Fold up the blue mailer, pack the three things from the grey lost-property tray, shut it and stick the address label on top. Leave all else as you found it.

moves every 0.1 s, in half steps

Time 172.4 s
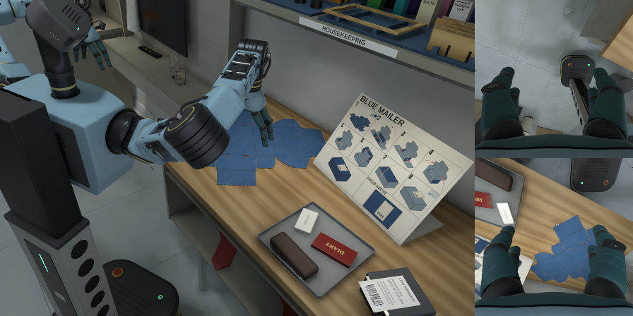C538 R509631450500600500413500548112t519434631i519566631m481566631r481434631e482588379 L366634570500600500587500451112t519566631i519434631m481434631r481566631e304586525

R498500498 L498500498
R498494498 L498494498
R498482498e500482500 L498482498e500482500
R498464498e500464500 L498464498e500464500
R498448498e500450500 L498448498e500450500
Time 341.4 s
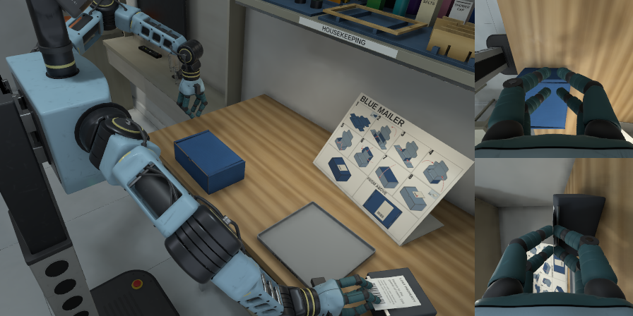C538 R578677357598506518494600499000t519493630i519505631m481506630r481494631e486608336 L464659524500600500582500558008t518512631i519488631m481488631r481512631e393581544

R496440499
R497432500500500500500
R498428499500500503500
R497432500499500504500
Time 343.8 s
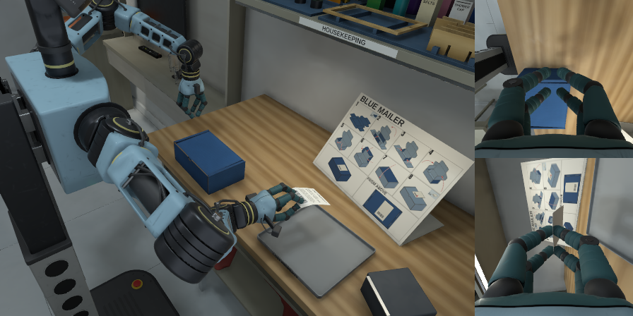C538 R540661419587510548491599495000t519493630i519505631m481506630r481494631e485605335 L464659524500600500582500558008t518512631i519488631m481488631r481512631e393581544

R425498616500480500500
R423498615499482502500e554542558
R420498612498486503500e559544578
R417496613496492505500e561550594
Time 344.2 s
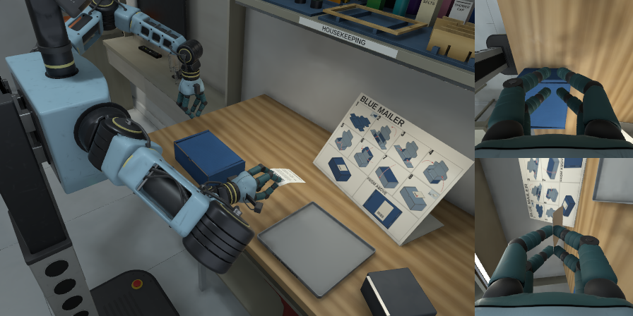C538 R529661436582511556491599494000t519493630i519505631m481506630r481494631e494613345 L464659524500600500582500558008t518512631i519488631m481488631r481512631e393581544

R415498612495496506500
R412498609494498508500
R409498604494500508500
R401496598493500510500
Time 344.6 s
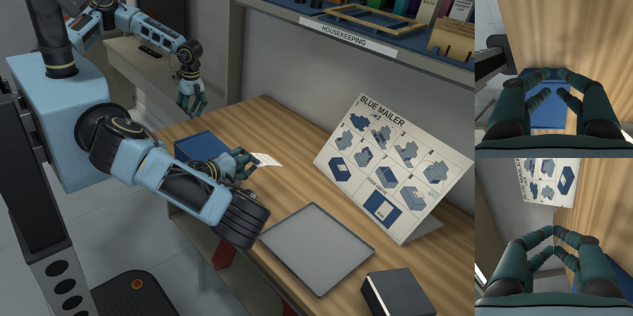C538 R512661458580516557487599490000t519493630i519505631m481506630r481494631e503624364 L464659524500600500582500558008t518512631i519488631m481488631r481512631e393581544

R394496590493500512500e509558637
R387494583489498517500
R382494573488498519500
R380494565485498519500
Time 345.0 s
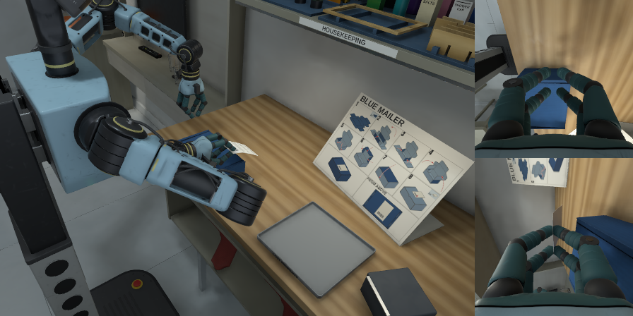C538 R496660471579525556480597486000t519493630i519505631m481506630r481494631e503634388 L464659524500600500582500558008t518512631i519488631m481488631r481512631e393580544

R389494554487498518500
R407494543489498514500
R441496525
R472498511
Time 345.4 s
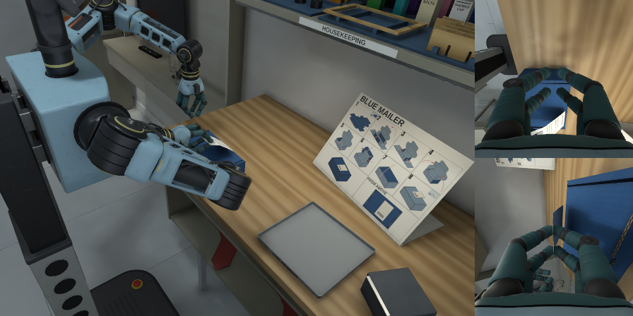C538 R478660481576536554471593479000t519493630i519505631m481506630r481494631e496641405 L463659524500600500582500558008t518512631i519488631m481488631r481512631e393580544

hold
hold
hold
hold
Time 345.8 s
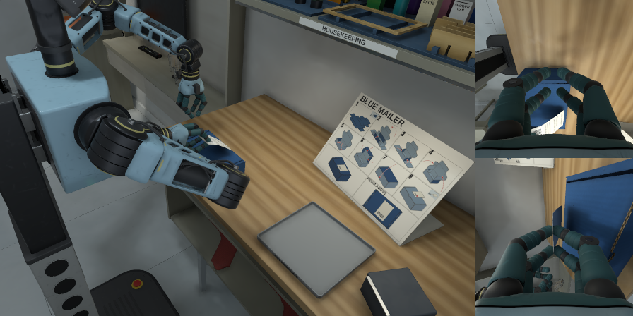C538 R476660482575537554470593478000t519493630i519505631m481506630r481494631e495641405 L464659524500600500582500558008t518512631i519488631m481488631r481512631e393581544

R498498499500502500500
R497502498499502502500 L503500492
R494522495495500506500 L529506469
R490542493492500511500 L555512441
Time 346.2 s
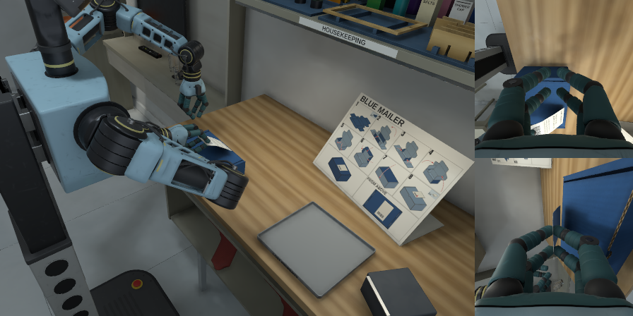C538 R476661482575539553469592477000t519493630i519505631m481506630r481494631e495642406 L465659523500600500582500558008t518512631i519488631m481488631r481512631e395581543

R492550491492500514500 L575518421e592508455
R492544491492500514500 L579520412e594508446
R493538492492498511500 L572522414e587516445
R492530494493498510500m500492496 L563524420500498497500
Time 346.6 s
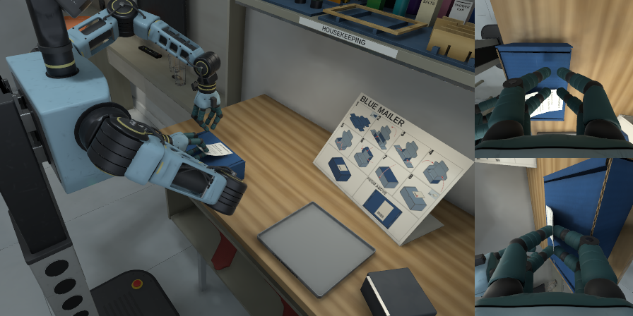C538 R475669481572547551462588473000t519493630i519505631m481506630r481494631e494644404 L478663509499600500582501558008t518512631i519488631m481488631r481512631e411582535

R494520495 L554526426
L552526429
L545528434
R498500499 L538528443
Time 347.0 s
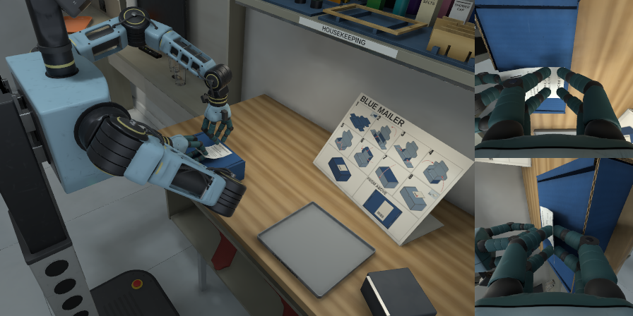C538 R474672480570550551460587471000t519493630i519505631m481506630r481494630e493645403 L488668496500600500581500559008t518512631i519488631m481488631r481512631e421587526

L523530463
L510532480
L503534492
R499500502499500502500 L500532497
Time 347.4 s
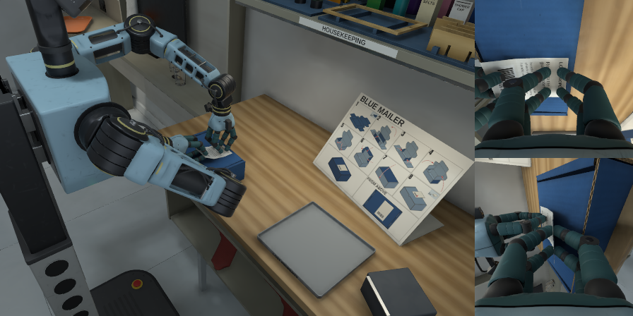C538 R474672480570550551460587471000t519493630i519505631m481506630r481494630e493645403 L491674492500600500581500559008t518512631i519488631m481487631r481511631e426591522

R502498501492502511500 L498522499
R503496502483500522500 Lm500501500
R506494505477500530500
R506492505476500535500 Lr500502501
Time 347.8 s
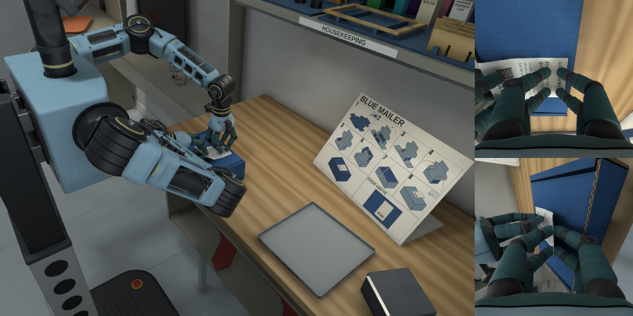C538 R474671480563563545449577463000t519493630i519505631m481506630r481494630e494644402 L491674492501600501581499559007t518512631i519488631m481487631r481511630e426591522

R508490506476500535500 Lt500501501
R508488506477500533500
R506490505483500522500 Lr500503501
hold
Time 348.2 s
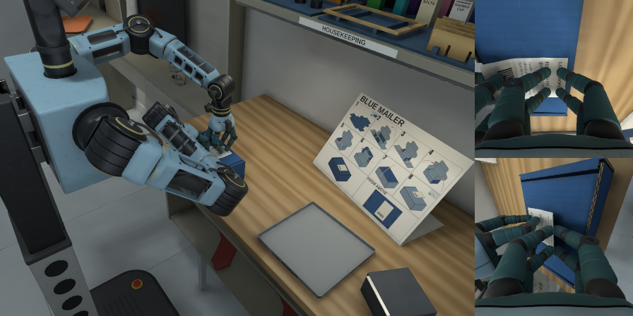C538 R475670481551577537437563455000t519493630i519505631m481506630r481494630e494643403 L491674492501600501581499559007t519512631i519488631m481487631r481511630e426591522

hold
Lr500504502
Lt500502501m500502500
hold
hold
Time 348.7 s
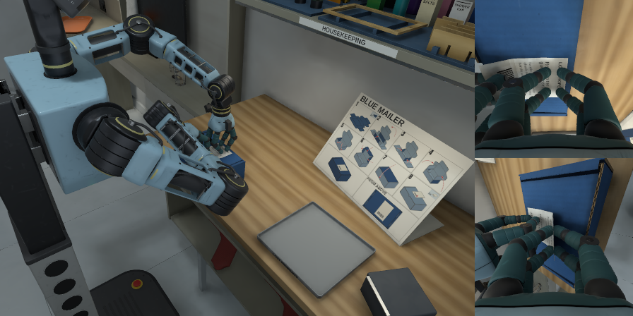C538 R475670481550579536436562454000t519493630i519505631m481506630r481494630e494643403 L491674492501600501581499559007t519512631i519488631m481488631r481511631e426591522

R498502499t500506498i500491496m500495498r500509496 Lt500502502
R495504496t500502499i500497498m500498499r500503498 Lr500505502
R494506495t500499500i500501500m500501500r500499500
Rt500497500i500503500m500503500r500497500 Li500499500
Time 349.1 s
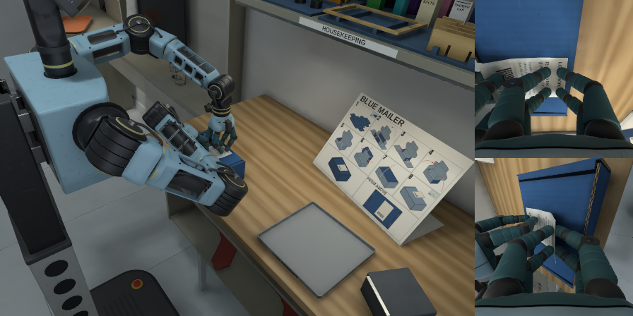C538 R475671481550578536436562454000t519492631i519506631m481507630r481493631e494644403 L491674492501600501581499559007t519511631i519488631m481488631r481511631e426591522

R495504496t500495500i500505500m500505500r500495500
R495504496t500487500i500515500m500513500r500487500 Lr500506502
R495504496t500490500i500516499m500511500
R494504495499500502500i500516499r500492500 Lt500503502
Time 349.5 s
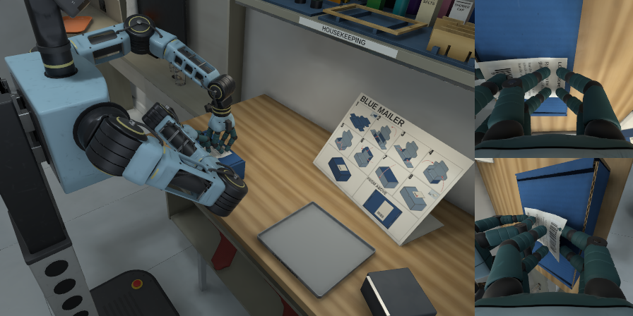C538 R474672481551578536437562454018t519481631i519515630m481518630r481482631e494644403 L491674492501600501581499558008t519511631i519487631m481488631r481511631e426591522

R489498492i500514499m500503500 Li500501500r500507503
R484494488i500513500m500501501 Lt500504502
R479492484
R479492484i500510500 Lt500506502r500508503
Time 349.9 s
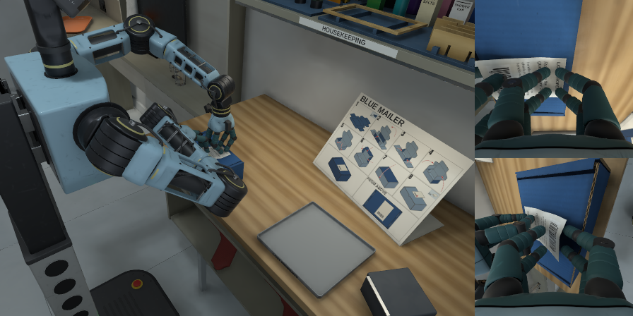C538 R472671479550579536436562454028t519481631i519525630m481520631r481480631e494644403 L491674492501600500581499559006t519509630i519488631m481489631r481510630e426591522

R481492485i500506501 Lm500500501r500509503
R489494492i500496501 Lt500507502i500501500r500509503
R494498495i500493501 Lm500499500r500509503
Ri500493501 Lt500507502r500509503
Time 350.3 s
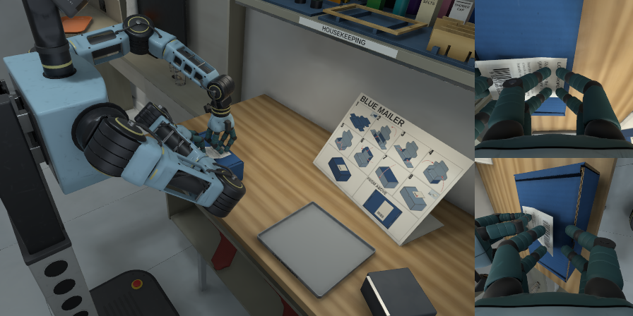C538 R470670477550579536436562454027t519481631i519523631m481520631r481480631e493645403 L491674492501600500581499559006t519510630i519488631m481489631r481511631e426591522

R500500500 Lt500508503m500498500
Lr500510503
Ri500499500
Lt500509504r500510504
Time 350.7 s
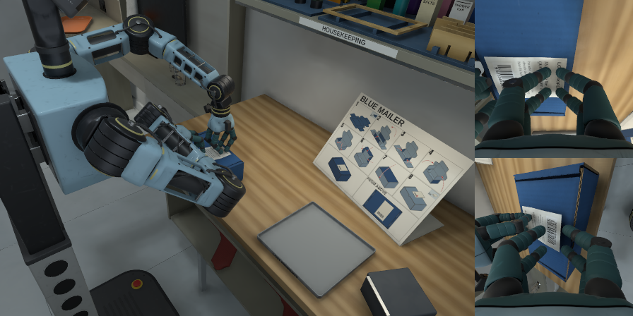C538 R470670477550579536436562454024t519481631i519521631m481520631r481480631e493645403 L491674491501600500581499559006t519510630i519488631m481488631r481511630e426591522

hold
Lr500511504
R505502504 Lt500510503
Li500499500
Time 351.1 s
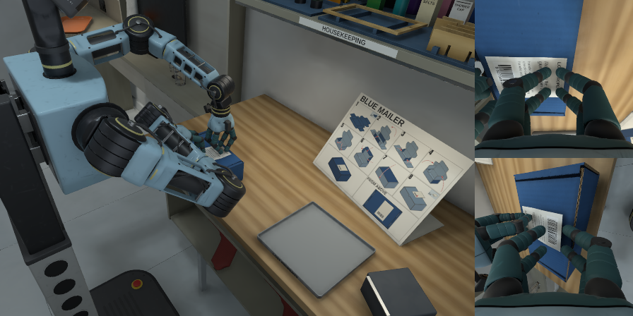C538 R470670477550579536436562454024t519481631i519521631m481520631r481480631e493645404 L491674491501600501581499559006t519510631i519489631m481488631r481511631e426591522

Lt500511503r500512504
R503502502
hold
Lt500511503r500512504
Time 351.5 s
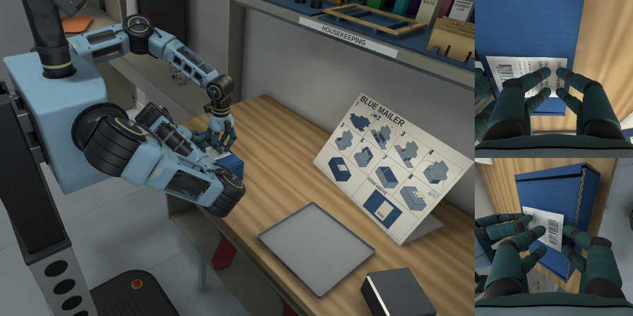C538 R470670477550579536436562454024t519481631i519521631m481520631r481480631e493645403 L490674491501600500581499559007t519511631i519488631m481488631r481511631e426591522

Lt500512503
R507498490502500497500 L499512504t500516503i500496500m500496500r500517503
R524490465510502487500 L498494503500504503500t500517503r500518503
R541484443517502478500 L491482498t500516503r500518503
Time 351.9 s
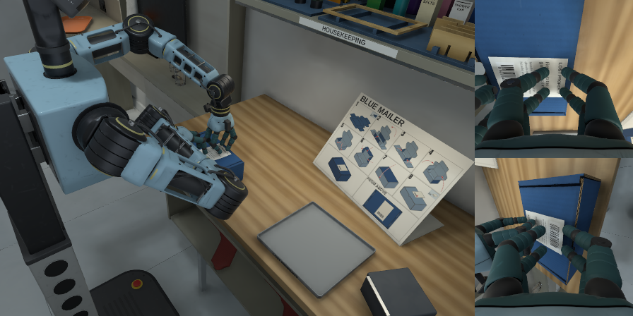C538 R473669474553575538439566456024t519481631i519521631m481520631r481480631e494644401 L490673492501600501582499558022t519523633i519485631m481485631r481521633e426591522

R552478431519502472500 L474482485r500513502
R554478436521502469500 L456486472t500497499r500498499
R552480449523502467500 L450498467t500490498r500490498
R550486467524502465500 L458512473t500489497r500488497
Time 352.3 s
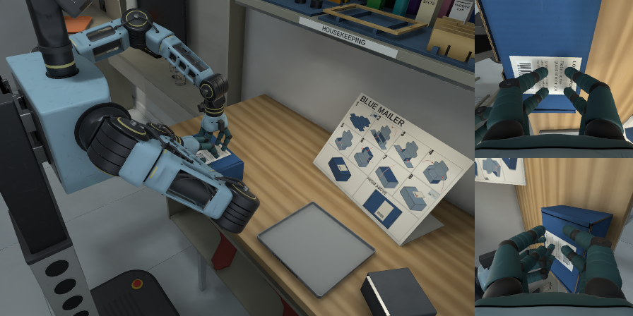C538 R483665464566559547452581467024t519481631i519520631m481520631r481480631e499639386 L484672488501600501582499557021t519521632i519484631m481484631r481522633e424587524

R552490482524502465500 L474526485t500493498
R554492488524502465500 L489532494
R554492488524500465500
R555492484523500467500 L496510499t500501501r500501501
